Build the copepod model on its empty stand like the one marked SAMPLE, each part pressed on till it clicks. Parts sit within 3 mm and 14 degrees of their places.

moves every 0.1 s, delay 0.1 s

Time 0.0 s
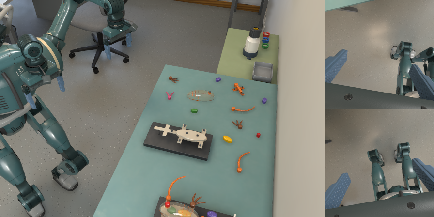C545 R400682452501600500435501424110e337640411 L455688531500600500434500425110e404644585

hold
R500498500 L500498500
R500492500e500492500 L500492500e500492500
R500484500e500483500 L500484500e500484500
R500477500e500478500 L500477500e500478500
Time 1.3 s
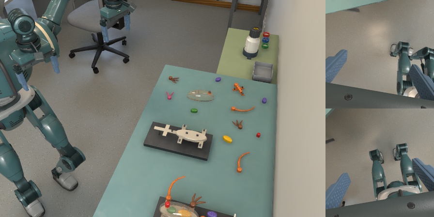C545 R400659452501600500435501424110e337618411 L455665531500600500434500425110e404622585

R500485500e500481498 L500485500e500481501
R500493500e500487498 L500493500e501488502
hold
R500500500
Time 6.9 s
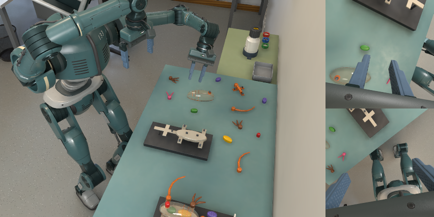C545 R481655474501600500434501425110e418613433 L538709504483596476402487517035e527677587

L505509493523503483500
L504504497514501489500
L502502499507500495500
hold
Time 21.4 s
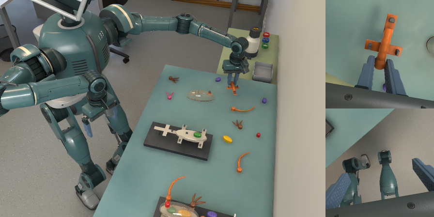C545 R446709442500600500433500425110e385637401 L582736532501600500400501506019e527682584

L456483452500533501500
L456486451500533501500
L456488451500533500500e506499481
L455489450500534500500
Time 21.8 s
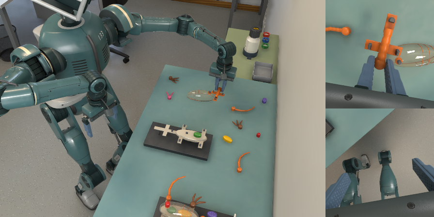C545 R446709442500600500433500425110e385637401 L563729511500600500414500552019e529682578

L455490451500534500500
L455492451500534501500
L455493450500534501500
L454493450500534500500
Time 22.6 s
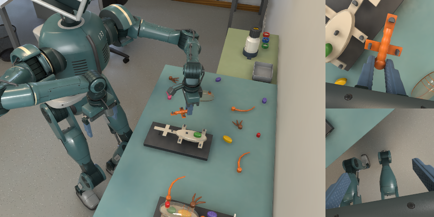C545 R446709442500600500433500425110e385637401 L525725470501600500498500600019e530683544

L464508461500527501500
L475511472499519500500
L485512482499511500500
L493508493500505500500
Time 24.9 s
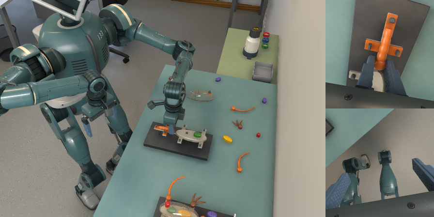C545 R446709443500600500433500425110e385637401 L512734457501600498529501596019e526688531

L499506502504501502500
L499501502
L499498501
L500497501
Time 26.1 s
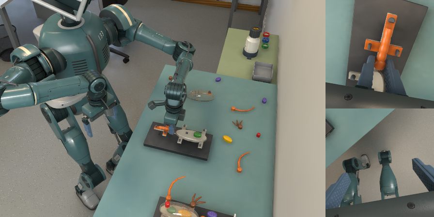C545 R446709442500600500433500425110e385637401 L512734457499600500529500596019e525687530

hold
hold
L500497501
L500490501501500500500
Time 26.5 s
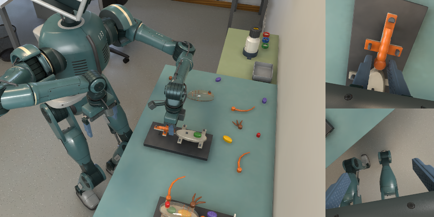C545 R446709442500600500433500425110e385637401 L512733457499600501529500596028e525687530

L500482505501497500500
L499477513501490500500
L499477527500479500506e511485523
L499485544500466500500e515483542
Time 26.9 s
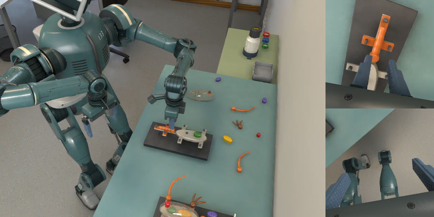C545 R446709442500600500433500425110e385637401 L511725462499600501514499599031e528683534

L499496557500456500500e513491554
L498507560500453501500
L498513559500453501500
L498518558501454500500
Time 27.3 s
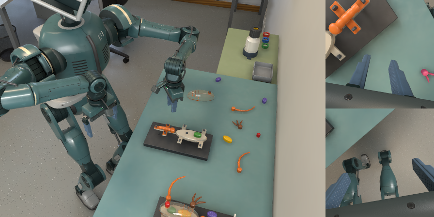C545 R446709442500600500433500425110e385637401 L511726490499600500444500583034e532682559

L498521558501455500500
L498523556501456501500
L499524552501459501500
L499524546501464500500
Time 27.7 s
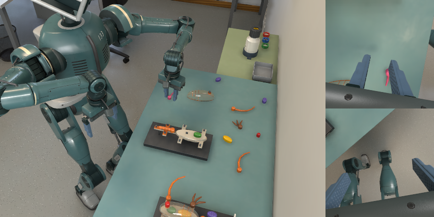C545 R446709442500600500433500425110e385637401 L511735510499600499409499541034e527683584

L499522538501471500500
L499519525500480500500
L499514514500489500500
L500507506500495500500
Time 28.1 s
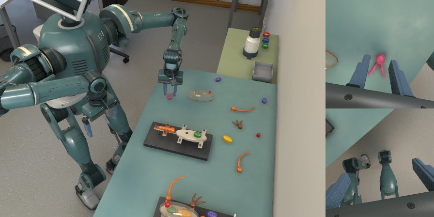C545 R446709442500600500433500425110e385637401 L511743522499600499400499510034e521681597

hold
hold
L499508499501501499500
L498515499502501499492
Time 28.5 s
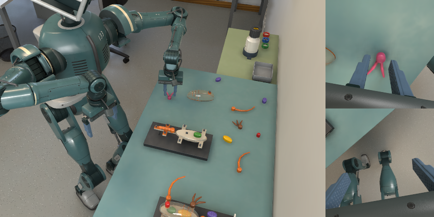C545 R446709442500600500433500425110e385637401 L511744522500600499400500510034e521682597

L498514499
L500508500
L500504500
hold
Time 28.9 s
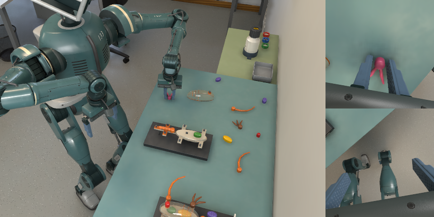C545 R446709442500600500433500425110e385637401 L510749522500600501400500510026e521684596

hold
L500500500500500500482
hold
hold
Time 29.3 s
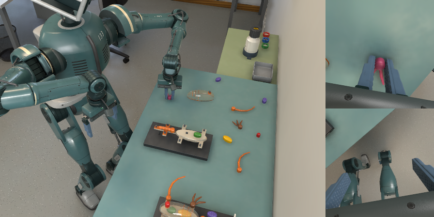C545 R446709442500600500433500425110e385637401 L510749522500600501400500510017e521684595

hold
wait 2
R491499489 L500491499500499500500
R482498478 L499482495500497500500
R476499473 L496475483500489499500
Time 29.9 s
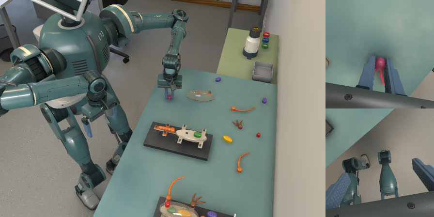C545 R444709439500600500433500425110e379639400 L510746522500600501400500509017e522683595

R478502476 L492473470500481499500
R487503485 L490472456500472500500
R495502494499500501500 L488472447500466500500
L486475442500463500500
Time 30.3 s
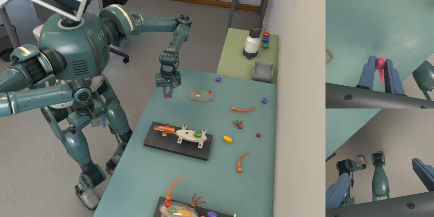C545 R437709431501600500433501425110e369643399 L507735507500600501403500477017e529687575

L485477440499461500500e509497429
L485480438499459500500e505485431
L486484438499459499500e500478435
L486492442500462500500e494485441
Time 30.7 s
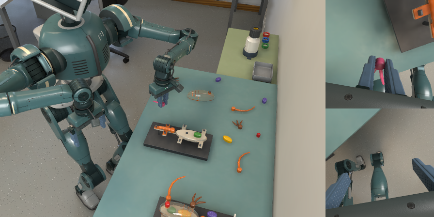C545 R437709431500600499433499425110e370643399 L500725482500600501431500428017e530683545

L488500450499467500500e489497451
L491509464499476500500
L495513479499486500500
L499510491499494500500
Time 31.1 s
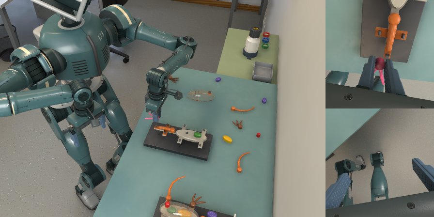C545 R437709431500600499433499425110e370643399 L495726463500600501466501406017e526683530

L500505498
L500501500
hold
L500500500
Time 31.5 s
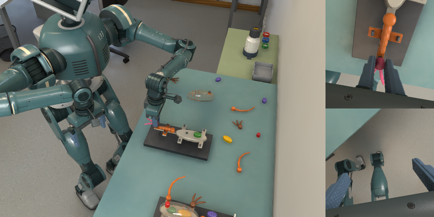C545 R437709431500600499433499425110e369643399 L495728462500600500469500405017e526684530

L500503500500499500500
L500505500
L501506500
L501505500
L501505500
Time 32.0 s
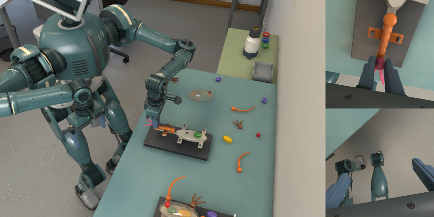C545 R437709431500600499433499425110e369643399 L495730462500600500470500405017e526685530

L500505500
L499508500
L499512501
L499513502
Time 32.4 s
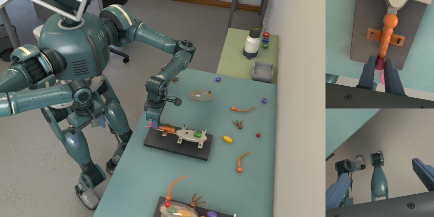C545 R437709431500600499433499425110e369643399 L495732462500600500470500405017e526686530

L499517503
L499518503
L499518503
hold
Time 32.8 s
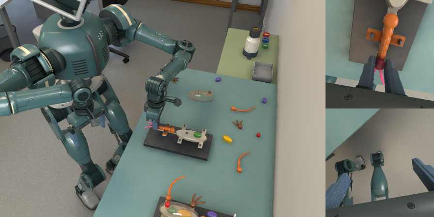C545 R436709431500600499433499425110e370643399 L495733462501600498470499405017e526687531

hold
L499511503503501502500
L499505502503501503500
L499501502
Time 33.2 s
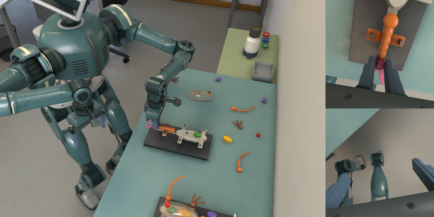C545 R437709431500600499433499425110e369643399 L495733462500600499470499405017e526687530

L499498501
R500499500
hold
hold
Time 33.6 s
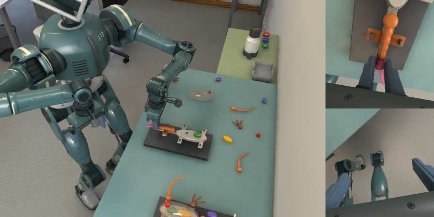C545 R437709431500600499433499425110e369643399 L495733462499600500470500405017e526687530

hold
L500500500500500500500
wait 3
L500500500500500500510
L500500500500500500509
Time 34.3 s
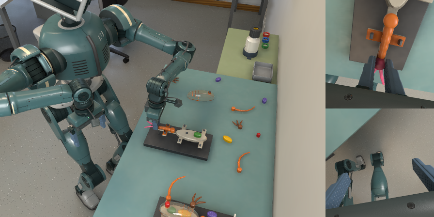C545 R437709431500600499433499425110e369643399 L495733462499600500470500405017e526687530

hold
hold
L500499500
L500493501501500500500
L500484502502501500500
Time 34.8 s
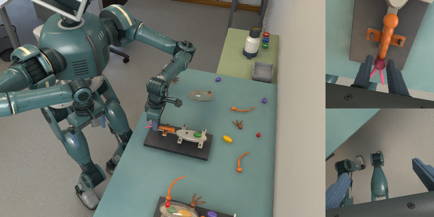C545 R437709431500600499433499425110e369643399 L495731462499600500470500405026e526686530

L507476505501502500500
L517470510500503500512e509475512
L533471519500504500500e513472526
L546475527500506500500e513479537
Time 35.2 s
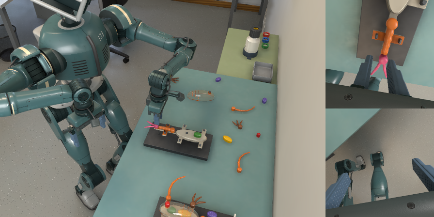C545 R437709431500600499433499425110e369643399 L500722465499600501466501406030e529678535

L554481532500507501500e510488541
L556484533500508500500e507491540
L556489533500508500500e505491539
L558492534500508500500
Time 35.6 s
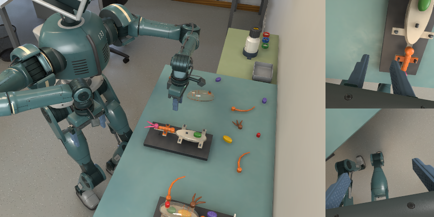C545 R437709431500600499433499425110e369643399 L523714478499600501457501410038e533673552

L555495532500508500500
L548497527500507499500
L538501522500506499500
L528502516500504499500
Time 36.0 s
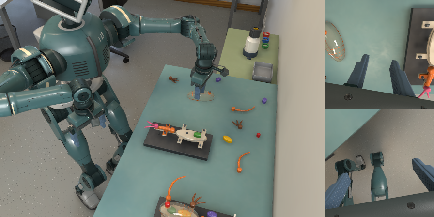C545 R437709431500600499433499425110e369644400 L545712490499600501448501415038e533672563

L516502509500502499500
L506501503
hold
hold
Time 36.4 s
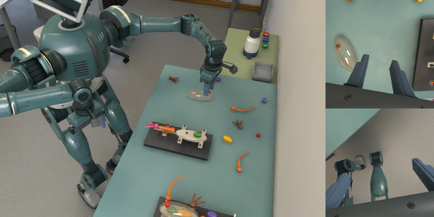C545 R437709431500600499433499425110e369644400 L551713493500600501445501416038e533672564

hold
B506504493
B519511479
B533519462
B542523452
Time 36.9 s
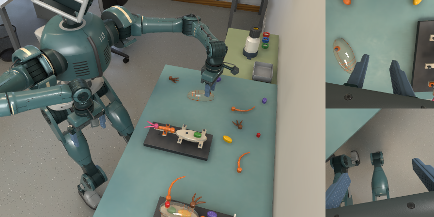C545 R438709429500600499431500428110e370644400 L555712487500600501442501419038e543672556

B544524450
B540522455
R500500500 B529516467
B513508484
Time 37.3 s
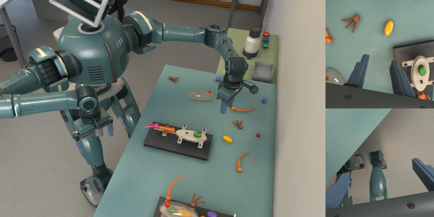C545 R445709421500600500421499438110e373644402 L568713462500600502431501427038e564672533

hold
hold
hold
hold
